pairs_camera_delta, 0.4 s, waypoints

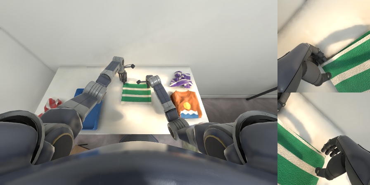R 81 -73 828, 0 46 89, -5 -88 46, 46, tips 15 17 124, 21 77 125, 4 77 125, -13 78 121, -28 80 109. L -129 -95 858, -2 87 49, -3 49 -87, 32, tips 15 -23 125, 21 -70 126, 4 -71 126, -13 -70 122, -29 -73 110. Base. Head 0 62. Camera 746, 0 -47 -88

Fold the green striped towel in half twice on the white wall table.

R: position x=+0 y=+2 z=-34 rotation rx=-0.1 ry=+0.0 rz=+0.0 thumb thumb_x=+0 thumb_y=+0 thumb_z=+0 index index_x=+0 index_y=+0 index_z=+0 middle middle_x=+0 middle_y=+0 middle_z=+0 ring ring_x=+0 ring_y=+0 ring_z=+0 little little_x=+0 little_y=+0 little_z=+0 | L: position x=+0 y=-21 z=+6 grip=+15 thumb thumb_x=+0 thumb_y=+8 thumb_z=+0 index index_x=+0 index_y=-8 index_z=-1 middle middle_x=-1 middle_y=-7 middle_z=-1 ring ring_x=+0 ring_y=-7 ring_z=-1 little little_x=+1 little_y=-7 little_z=-1
